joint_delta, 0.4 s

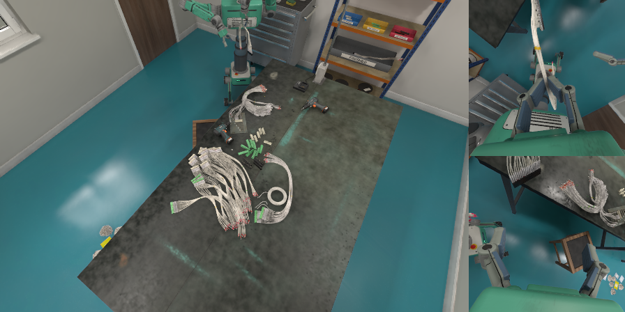R joints 136 43 55 117 -69 -37 -4, 504 -136 1052, 38 51 -77, 90 -41 17, 116. L joints 161 -5 44 90 -11 -75 68, 392 6 1148, -2 3 -100, 36 -93 -4, 5. Torso joints 248. Base. Camera 2526 -154 2312, -54 1 -84, 3 100 -1

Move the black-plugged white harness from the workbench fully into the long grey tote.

R501484502496499501511500 L503513496513497506495495 B507527500
